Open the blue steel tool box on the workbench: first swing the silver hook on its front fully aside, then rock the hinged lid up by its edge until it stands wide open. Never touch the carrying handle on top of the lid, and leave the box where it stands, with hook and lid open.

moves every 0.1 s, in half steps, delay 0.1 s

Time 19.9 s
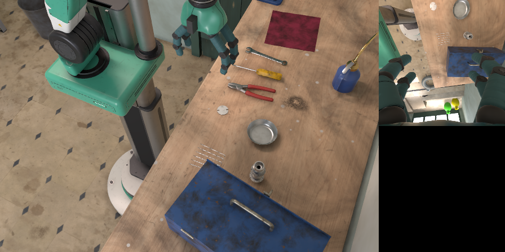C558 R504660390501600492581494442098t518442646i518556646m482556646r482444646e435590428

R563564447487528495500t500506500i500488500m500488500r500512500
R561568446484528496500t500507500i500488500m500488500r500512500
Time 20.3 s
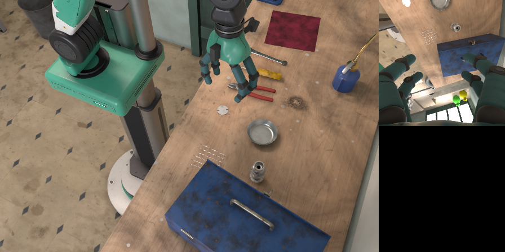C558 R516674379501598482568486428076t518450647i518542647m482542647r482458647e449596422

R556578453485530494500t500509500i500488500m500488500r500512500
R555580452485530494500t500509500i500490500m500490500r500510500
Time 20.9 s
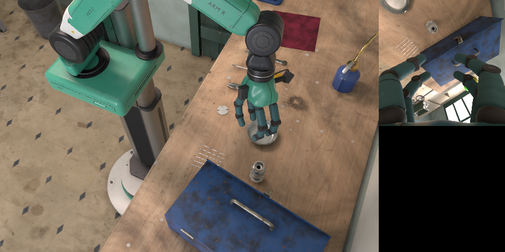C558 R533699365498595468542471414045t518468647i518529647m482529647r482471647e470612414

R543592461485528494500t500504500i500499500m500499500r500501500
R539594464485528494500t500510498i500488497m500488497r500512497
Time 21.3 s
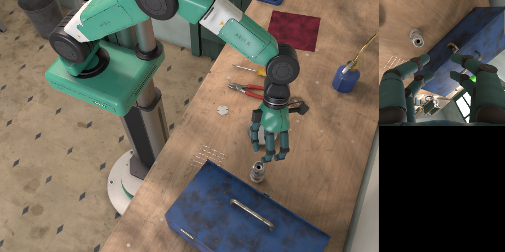C558 R540718357493591460523462410030t518475645i518520645m482520645r482479645e482627409

R513568483489518496500
R506552489493514497500t500499501
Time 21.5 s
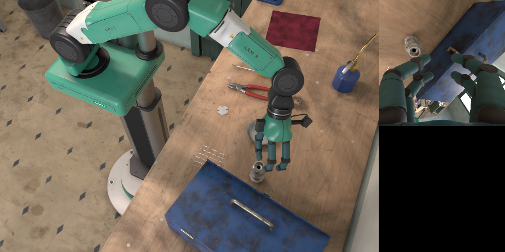C558 R542725355491590456516458411038t518473646i518526646m482526646r482473646e486633408

R502530494496508499500
R501512498
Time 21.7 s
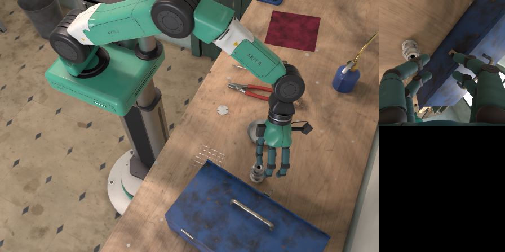C558 R542729354490589456513457411039t518472647i518527646m482527646r482472646e487636408

R500502500498500499500
hold
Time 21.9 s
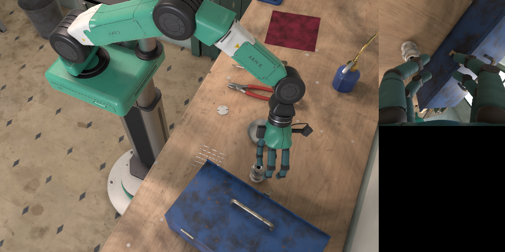C558 R542729354490589455513456411039t518472647i518528646m482528646r482472646e488636408

hold
R497516497
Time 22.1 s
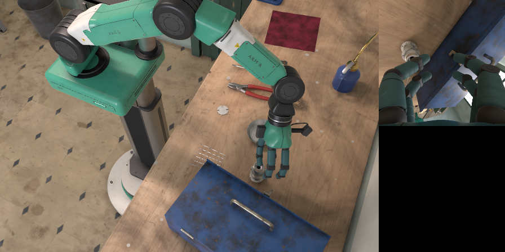C558 R542729354490589455513456411039t518472647i518528646m482528646r482472646e488636408

R494530493
R497540486
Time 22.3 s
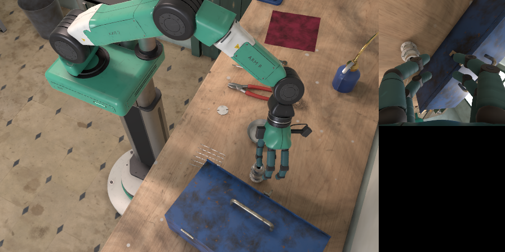C558 R542732354490589455513456411039t518472647i518528646m482528646r482472646e488637407

R505540482
R516528480
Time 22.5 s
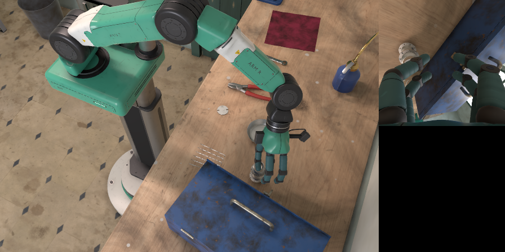C558 R542736352490589455513456411039t518472647i518528646m482528646r482472646e489640406

R525514480500498500500
R530508477
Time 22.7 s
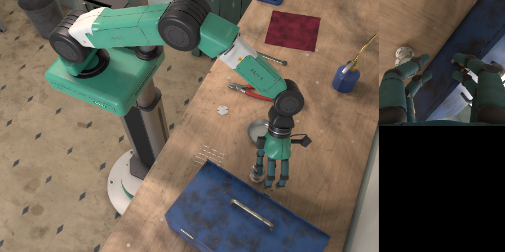C558 R544738350490589455513456411039t518472647i518528646m482528646r482472646e490644405

R530510477
R529512479
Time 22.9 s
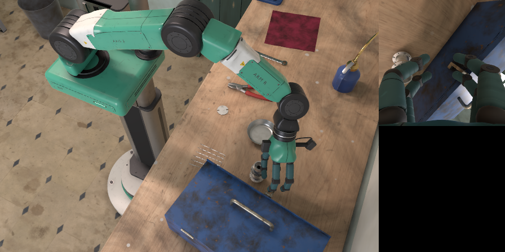C558 R547739348490589455513456411039t518472647i518528646m482528646r482472646e492649403

R526514482
R518516486
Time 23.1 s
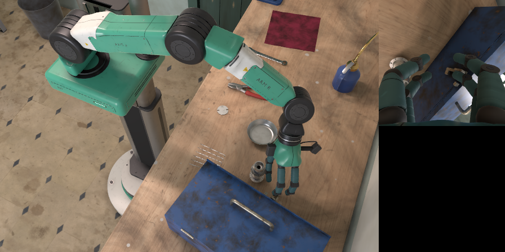C558 R550740346490589455513456411039t518472647i518528646m482527646r482472646e493653402

R513516488
R509514493m500501501
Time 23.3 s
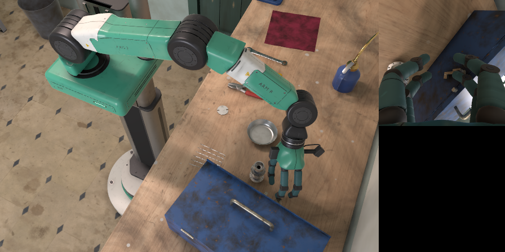C558 R552742345490589455513456411039t518472647i518528646m482527646r482472646e494657402

R506510496
hold
